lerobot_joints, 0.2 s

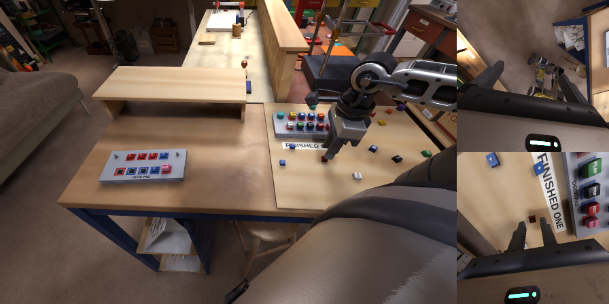R joints 99 112 -109 124 -99 83 -31, 241 -457 53, 0 0 -100, 70 -72 0, 29. L joints 154 77 -116 118 -60 115 -118, 290 340 316, 0 0 -100, 29 -96 0, 110. Torso joints 415. Base. Head -34 49. Camera 104 -44 436, 55 -37 -75, -56 -83 0
{"right_j1.pos": 99.0, "right_j2.pos": 112.0, "right_j3.pos": -108.8, "right_j4.pos": 124.4, "right_j5.pos": -98.6, "right_j6.pos": 83.2, "right_j7.pos": -30.6, "right_grip.pos": 26, "left_j1.pos": 153.9, "left_j2.pos": 76.5, "left_j3.pos": -116.3, "left_j4.pos": 117.6, "left_j5.pos": -59.6, "left_j6.pos": 115.3, "left_j7.pos": -118.3, "left_grip.pos": 100, "t1.pos": 415.5, "forward.pos": 0.0, "left.pos": 0.0, "turn_left.pos": 0.0, "pan.pos": -34.4, "tilt.pos": 48.6}

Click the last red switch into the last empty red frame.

{"right_j1.pos": 98.4, "right_j2.pos": 112.7, "right_j3.pos": -109.4, "right_j4.pos": 124.0, "right_j5.pos": -99.1, "right_j6.pos": 82.1, "right_j7.pos": -31.4, "right_grip.pos": 26, "left_j1.pos": 153.8, "left_j2.pos": 76.6, "left_j3.pos": -116.3, "left_j4.pos": 117.7, "left_j5.pos": -59.7, "left_j6.pos": 115.3, "left_j7.pos": -118.3, "left_grip.pos": 100, "t1.pos": 415.3, "forward.pos": 0.0, "left.pos": 0.0, "turn_left.pos": 0.0, "pan.pos": -34.3, "tilt.pos": 48.6}
